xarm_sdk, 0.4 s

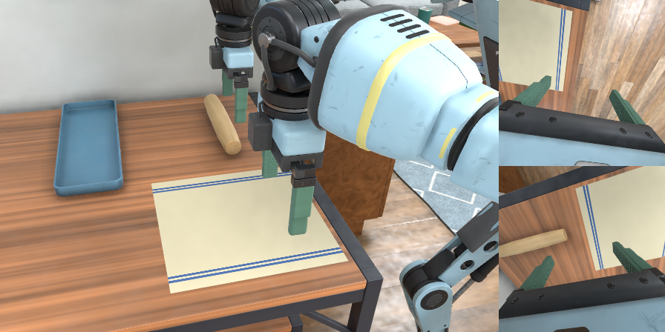R 528 -280 159, 0 0 -100, 0 100 0, 110. L 545 96 211, 0 0 -100, 0 100 0, 110. Base. Camera 711 556 572, -21 -81 -55, -97 23 3
right.set_servo_cartesian([528.2, -280.5, 159.3, -180.0, 0.0, 179.9])
right.set_gripper_position(850)
left.set_servo_cartesian([545.3, 95.6, 210.8, -180.0, 0.0, -179.9])
left.set_gripper_position(850)
base.move(0.0, 0.0, 0.0)

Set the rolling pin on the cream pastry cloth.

right.set_servo_cartesian([525.8, -302.7, 155.0, -180.0, 0.0, 169.4])
right.set_gripper_position(804)
left.set_servo_cartesian([545.1, 128.5, 210.8, -180.0, 0.0, -179.9])
base.move(0.0, 0.2, 0.0)
